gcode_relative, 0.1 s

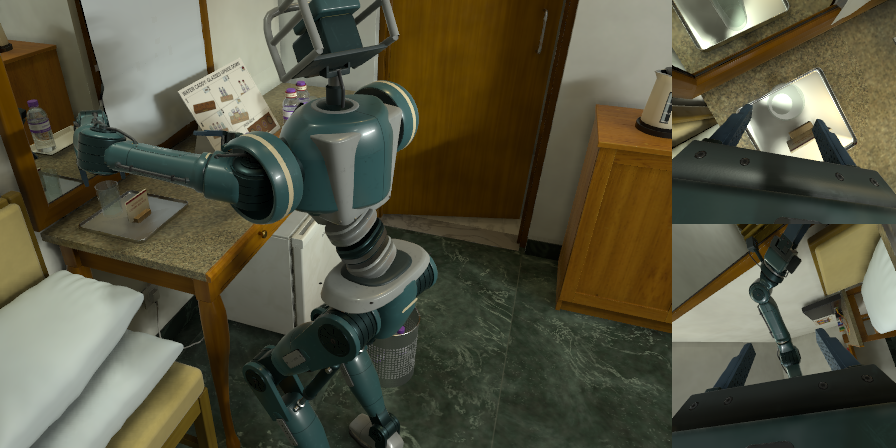R 448 60 979, 29 92 26, -13 31 -94, 85. L 669 221 895, 39 -16 -91, -38 -93 0, 85. Base. Camera -683 867 1580, 54 -66 -53, -77 -63 0

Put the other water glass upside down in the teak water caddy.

T2 G91 G1 X2.6 Y-1.2 Z-4.6
